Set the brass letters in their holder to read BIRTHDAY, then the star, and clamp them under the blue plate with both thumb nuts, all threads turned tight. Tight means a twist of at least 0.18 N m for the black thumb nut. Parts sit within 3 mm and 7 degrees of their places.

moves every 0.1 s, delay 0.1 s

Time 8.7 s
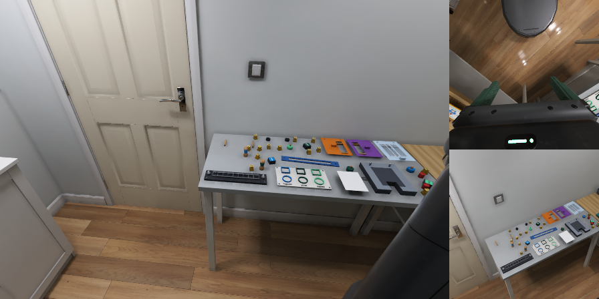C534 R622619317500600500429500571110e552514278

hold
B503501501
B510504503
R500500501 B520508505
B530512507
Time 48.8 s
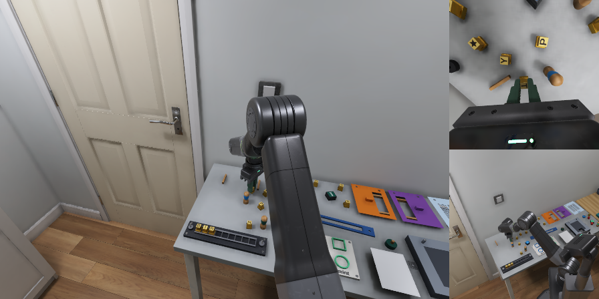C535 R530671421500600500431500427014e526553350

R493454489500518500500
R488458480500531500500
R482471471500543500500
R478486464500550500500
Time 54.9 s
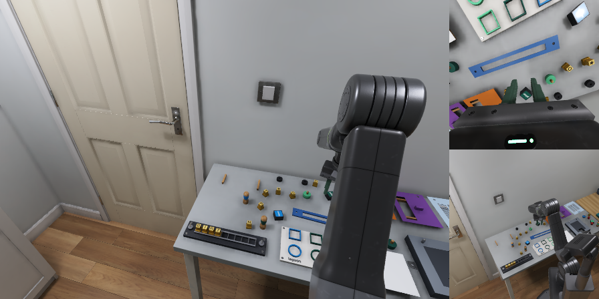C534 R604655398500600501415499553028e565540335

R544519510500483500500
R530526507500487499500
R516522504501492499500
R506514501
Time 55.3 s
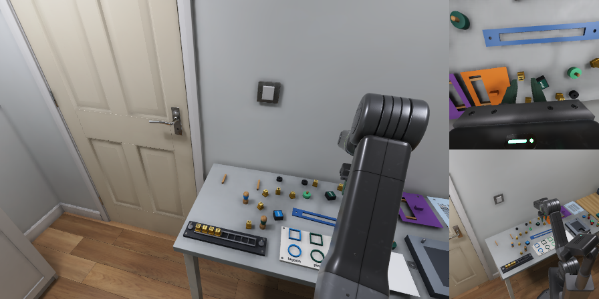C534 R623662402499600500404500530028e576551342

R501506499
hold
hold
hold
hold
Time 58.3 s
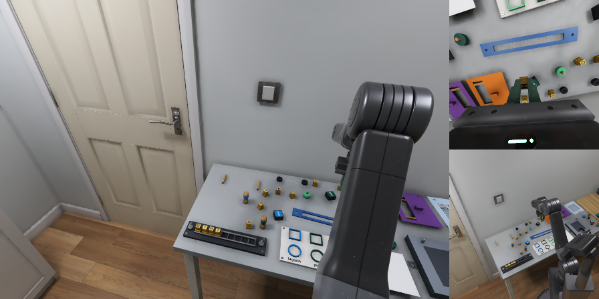C534 R614652400500600500409500541014e570543336

R436498480500523500500
R435499479499523500500
R435499479500522501500
R435499479500522501500
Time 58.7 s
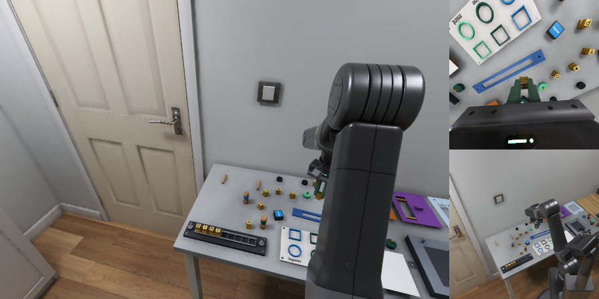C534 R587651392501600500427501568014e555533329

R435499479500523500500
R435499480500523500500
R435499480500522501500
R436499479500522501500
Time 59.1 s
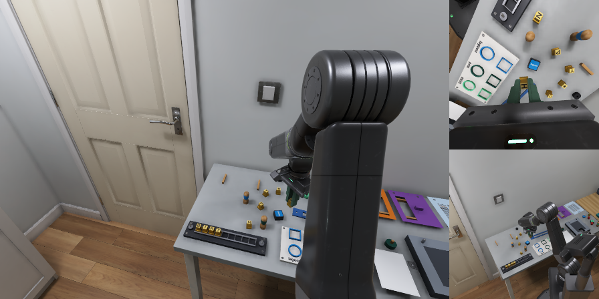C534 R556651383501600500457501590014e542527321

R436499479500523500500
R435499480500523500500
R435501480500522501500
R436508481501522501500
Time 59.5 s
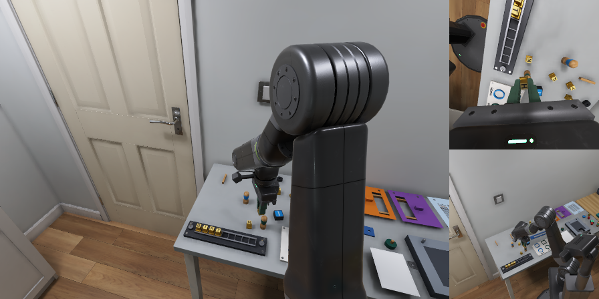C534 R528651375501600499489501599014e530524314

R440516482500522501500
R450528485500520501500
R463536489500516501500
R479530494500510501500
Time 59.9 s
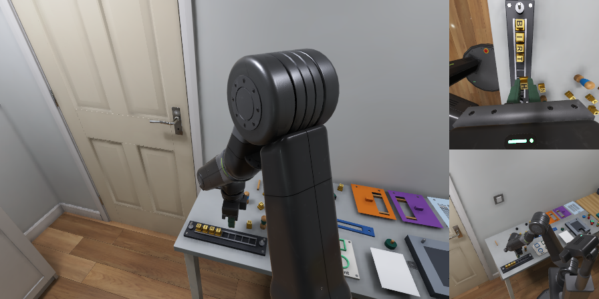C534 R505660368501600500519500598014e517526313

R492518497500505500500
R499508499
hold
hold
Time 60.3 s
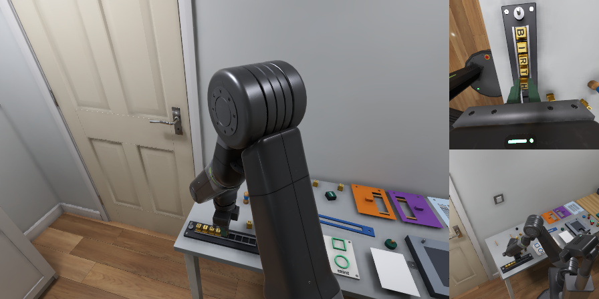C534 R501667366501600499526500597014e511530318

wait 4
R501500500
hold
hold
hold
R501501499501500501500
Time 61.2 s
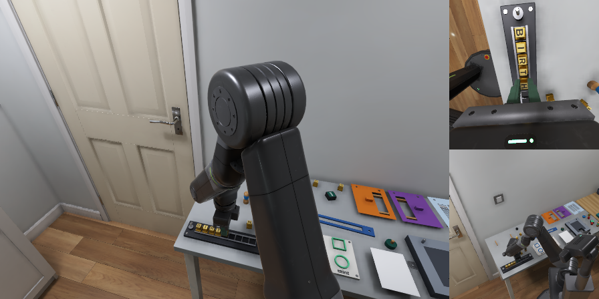C534 R501668367501600500526500597014e511530319

R501503500
R501505500
R500507500
R500506499
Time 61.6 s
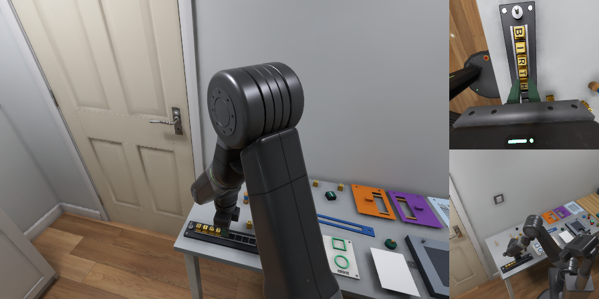C534 R501669367500600500526500597014e511531320

R500504499500501500514
R501502499
hold
hold
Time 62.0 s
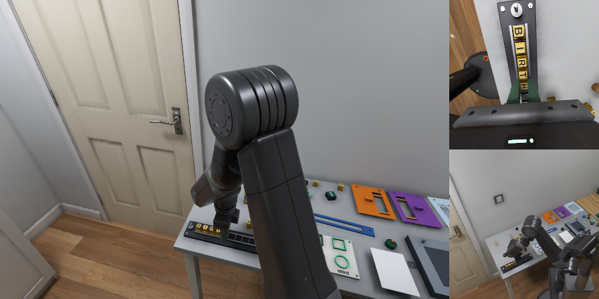C534 R501671367500600500526500596014e510532321

hold
hold
R501499500
R501495500
R503488501
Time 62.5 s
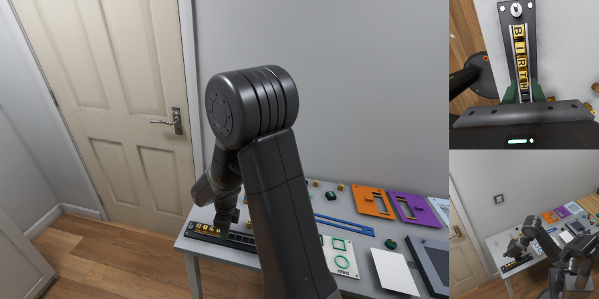C534 R501671367500600500527500596028e510532321

R511476507
R522466513501501501500
R535466522501502501500
R546473528501502500500
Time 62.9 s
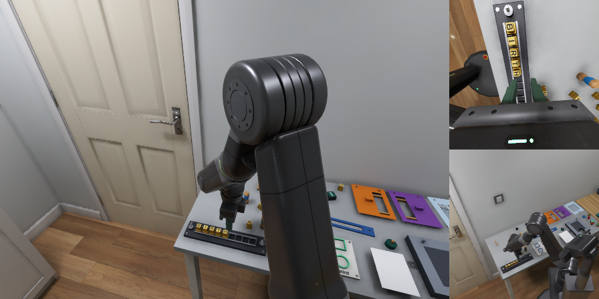C534 R508660371499600501527499596028e516528317

R552485534501503500500
R554495535501503500500
R555500535501503500500
R555500535502502500500
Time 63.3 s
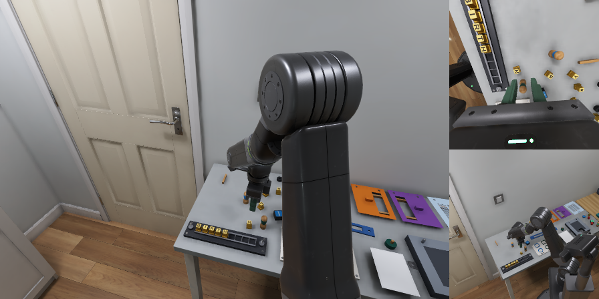C534 R530655385498600502531498595028e527527320

R555500535502502500500
R554500535502503499500
R554500534502503499500
R554499534502503500500
